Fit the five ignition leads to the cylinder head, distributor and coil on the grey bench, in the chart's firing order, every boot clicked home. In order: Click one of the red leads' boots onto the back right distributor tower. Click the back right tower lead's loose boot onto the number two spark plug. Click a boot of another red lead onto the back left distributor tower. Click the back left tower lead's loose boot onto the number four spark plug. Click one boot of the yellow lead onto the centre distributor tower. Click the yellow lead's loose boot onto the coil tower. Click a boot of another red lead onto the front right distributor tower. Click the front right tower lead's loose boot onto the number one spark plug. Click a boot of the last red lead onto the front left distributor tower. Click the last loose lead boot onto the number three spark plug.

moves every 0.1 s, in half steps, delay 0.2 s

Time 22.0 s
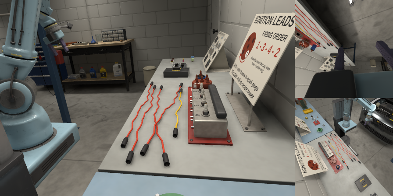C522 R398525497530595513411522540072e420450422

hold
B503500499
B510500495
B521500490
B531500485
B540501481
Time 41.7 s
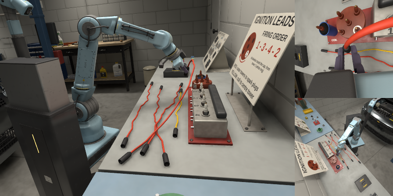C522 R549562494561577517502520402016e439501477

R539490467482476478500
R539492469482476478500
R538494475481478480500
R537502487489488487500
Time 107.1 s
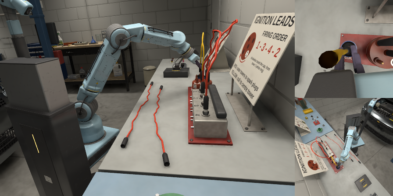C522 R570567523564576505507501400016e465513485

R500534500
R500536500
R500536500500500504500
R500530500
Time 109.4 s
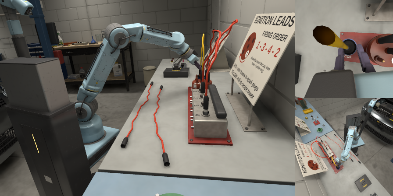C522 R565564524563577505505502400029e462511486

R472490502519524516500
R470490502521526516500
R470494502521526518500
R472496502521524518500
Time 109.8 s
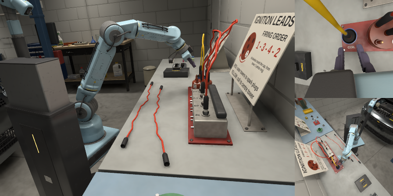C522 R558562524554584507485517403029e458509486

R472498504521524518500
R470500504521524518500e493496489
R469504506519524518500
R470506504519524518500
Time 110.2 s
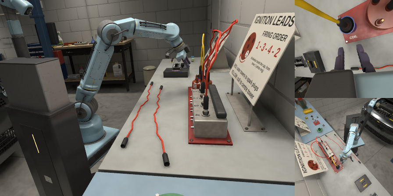C522 R553561525546588510468528410029e456508484

R471508506521524518500
R471510506521524518500
R471512506521524518500
R469512506521524516500
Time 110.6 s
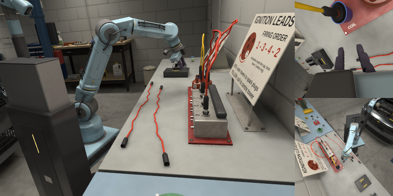C522 R546563526537592517448535422029e454507483

R471512506521524516500
R471512506519524518500
R474514504519524518500
R474514504521526518500
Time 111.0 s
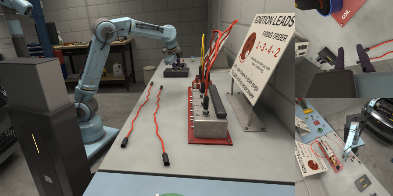C522 R540566528529592525430538440029e451505482

R474516504521524518500
R474516504521524518500
R474516504521524518500
R476516502521524516500
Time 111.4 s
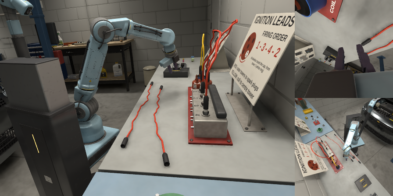C522 R534569529523591535415536461029e449504481

R476516502521524516500
R476518502521524518500e491496485
R478518502519524518500e493498485
R478520500519526518500
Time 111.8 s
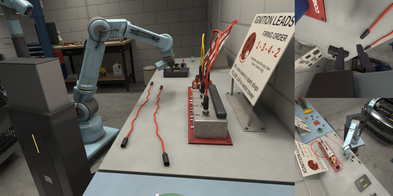C522 R529573529519587545406529483029e446503479

R478518502521524518500
R480518500521524518500
R480518500521524516500
R478520500521524516500
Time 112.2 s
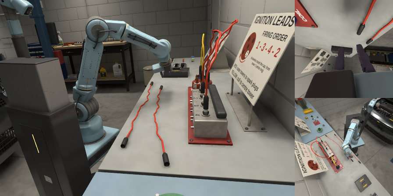C522 R523577530517581556402516508029e444503477

R480520500521524518500
R482520503519524516500
R485524509513516511500
R491526511506506504500
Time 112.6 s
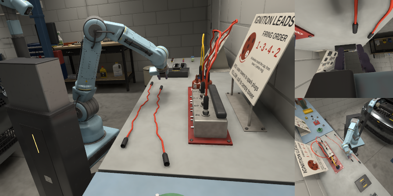C522 R520581530519575564403503525029e443502475

R497518510502502502500
R498508506
hold
hold
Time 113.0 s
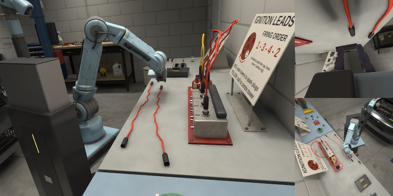C522 R518585532519574565404500528029e444503475

hold
R493528515500492500500
R486556531500482500500
R489556533500484500500e553524486
R494540528500492500500
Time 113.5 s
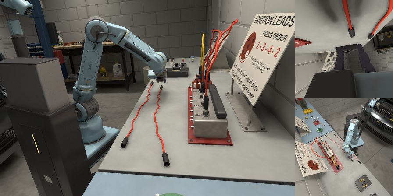C522 R517592535515574566402500522029e450505474

R500528522
R502524520
R501512510
R500504502
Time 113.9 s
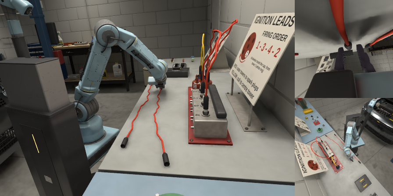C522 R517599541512574567402500518029e457509473

hold
R500500500500500500471
hold
hold
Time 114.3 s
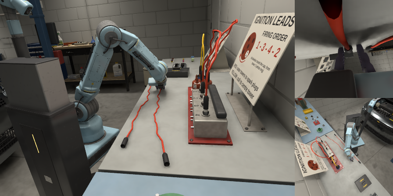C522 R517599541513574567402500519027e458509473

hold
hold
hold
hold
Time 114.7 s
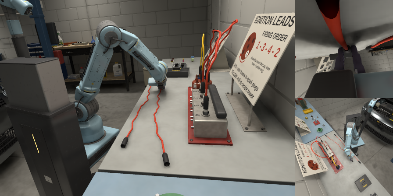C522 R517599541513574567402500519017e458509473

hold
R502480498496494496500
R502462494491490491500
R503458490485484487500
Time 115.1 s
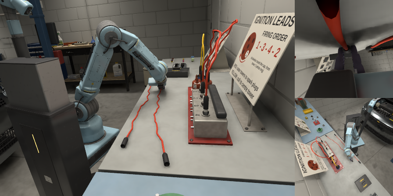C522 R517598541512574566401501517016e456508474

R507462487479480482500
R507464485477478482500
R507466483477478482500
R510468479477478480500
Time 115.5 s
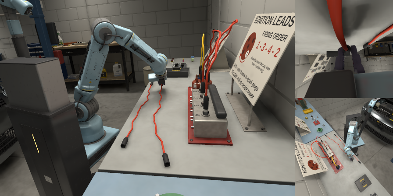C522 R518590539513580558401513504016e449504479

R510468477477478480500
R512472473477478482500
R514474471477478482500
R514476469477478482500
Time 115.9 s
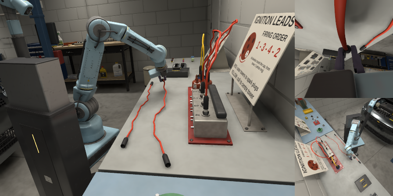C522 R520582533516588545405527482016e444502481

R514474469477478480500
R514474469477478480500
R514474469477478480500
R517478467477478482500
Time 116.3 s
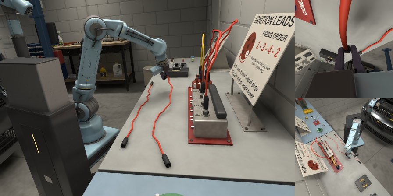C522 R523577527522592534414534463016e440501482

R517478467477478482500
R519478467477478482500
R519478467477478480500
R521480468477478480500
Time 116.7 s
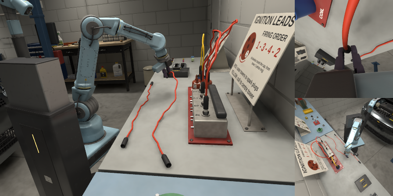C522 R527571519531593521429537441016e437500483

R521482468477478480500
R521484466475478480500
R521484466475478480500
R523484468477478482500
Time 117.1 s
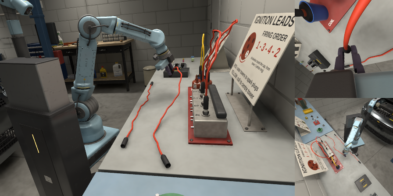C522 R531568512541591512444535425016e434499483

R523486466477478482500
R523486464477478480500
R523488464477478480500
R525488464477478482500
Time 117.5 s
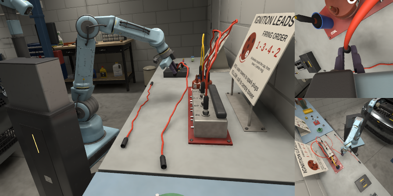C522 R535564505552586504462527412016e433499482

R525488466477478482500
R525488468477478480500
R525488466477478480500
R525488468479478480500
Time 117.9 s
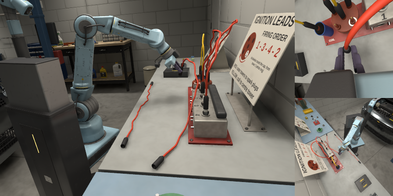C522 R542561496564577499483513402016e432499482

R526490472479478482500
R530500480487486489500e519506485
R531510490e529508484
R522510496
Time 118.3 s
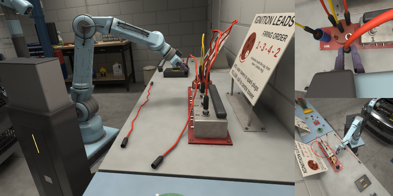C522 R547560490573568499499500400016e433499479

R510504501
R502500500
hold
hold
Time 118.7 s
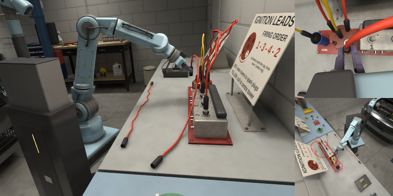C522 R551561490573568499499500400016e437500478

R516502499498500496500
R532502499497500492500
R540504499495500490500
R534504499497500490500
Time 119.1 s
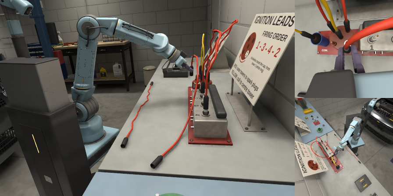C522 R553561490574567499499500400016e439501478

R520510500
R508516499
R500522498
R498522500
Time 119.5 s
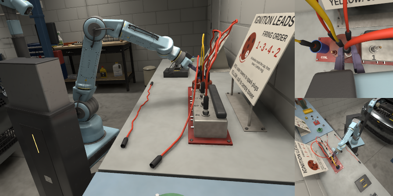C522 R559563489578563498499498400016e444502480

R498516500
hold
R500518500500502504500
hold
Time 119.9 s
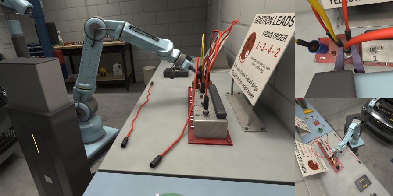C522 R559565489579561498499497400016e444502481

hold
hold
R500504500
R498492500
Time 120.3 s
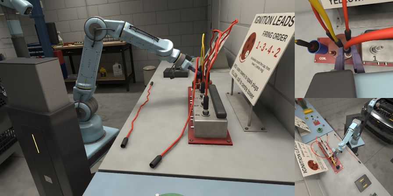C522 R559565490579561497499497400016e444502482

R488484499
R478480500
R472488500
R470494500
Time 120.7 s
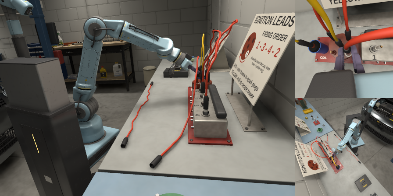C522 R556562489578563497498498400016e441501480

R478496498
R490498499
hold
hold
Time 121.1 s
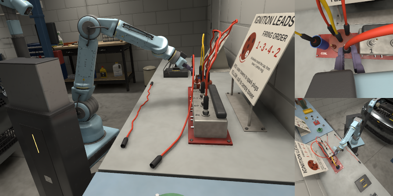C522 R552561489578563497498497400016e436500481

hold
hold
hold
hold
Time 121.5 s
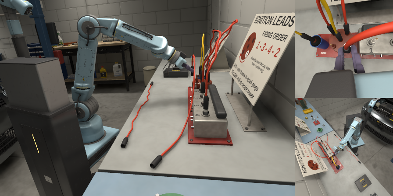C522 R552561489578563497498497400016e436500481

hold
hold
R522502502500500504500
R540506505501500508500
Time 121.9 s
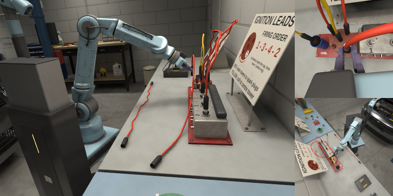C522 R552561489578563497498497400016e436500481

R532514503501500508500
R508516501
R500520500
R500522500
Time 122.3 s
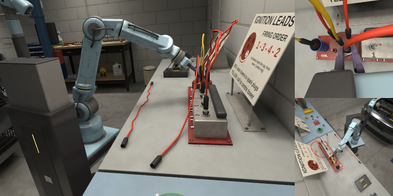C522 R558563490575566498498498400016e443502479

R500514500
hold
hold
hold
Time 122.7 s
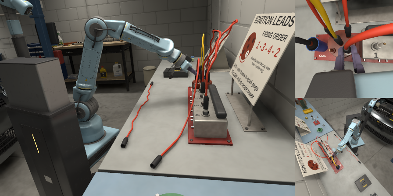C522 R558567490575566497498498400016e444502480

R500518500
R500534500
R500536502
R500536502
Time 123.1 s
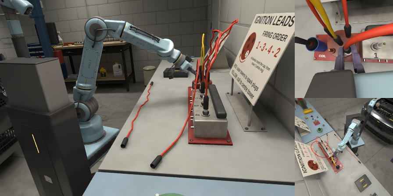C522 R558568490575566497499498400016e445502481

hold
hold
R500528500
R500524500
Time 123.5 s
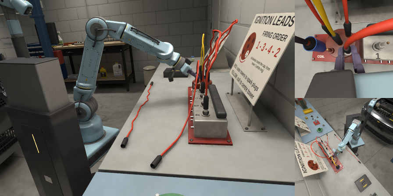C522 R558570490577564497499497400016e445502482

R500510500
R500500502
R500496502
hold
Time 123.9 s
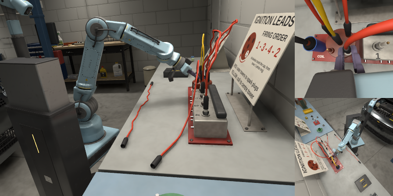C522 R558570490575566497499498400016e445503481

hold
R498496502500498500510
hold
hold
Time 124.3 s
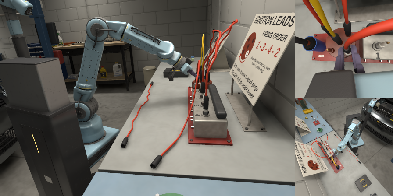C522 R558570490575566497498498400016e445503481

hold
hold
hold
hold
